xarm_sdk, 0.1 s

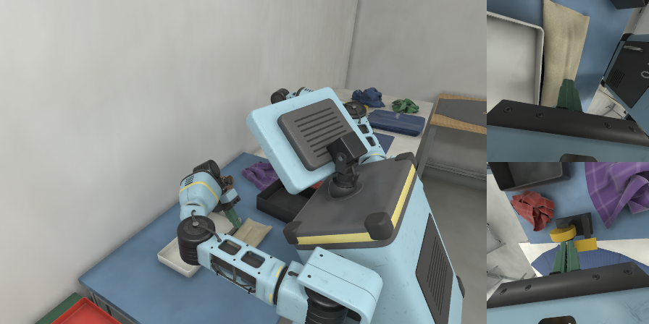R 497 -498 167, -33 0 -94, 94 1 -33, 2. L 460 3 76, -57 0 -82, -82 1 57, 0. Base. Camera -28 707 821, 47 -72 -50, -84 -54 -1
right.set_servo_cartesian([496.5, -497.7, 166.7, -160.5, -0.4, 90.5])
right.set_gripper_position(12)
left.set_servo_cartesian([459.5, 2.5, 75.8, 145.0, -0.1, -90.3])
left.set_gripper_position(0)
base.move(0.0, 0.0, 0.0)

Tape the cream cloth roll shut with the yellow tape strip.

right.set_servo_cartesian([495.6, -494.9, 166.9, -160.2, -0.6, 90.6])
right.set_gripper_position(21)
left.set_servo_cartesian([459.4, 3.5, 75.8, 145.3, 0.0, -90.3])
